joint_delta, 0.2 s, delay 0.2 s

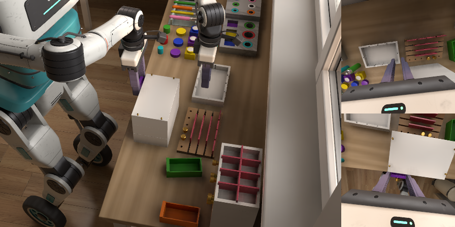R joints 100 1 -106 99 -85 72 82, 362 66 111, 5 1 -100, 25 -97 0, 55. L joints 91 31 -99 78 -88 82 61, 545 180 109, 0 0 -100, 25 -97 0, 22. Torso joints 345. Base. Camera 871 -745 1090, -28 58 -76, 90 44 0

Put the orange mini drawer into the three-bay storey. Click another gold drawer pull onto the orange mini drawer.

R502501501511498499510510 B500500500
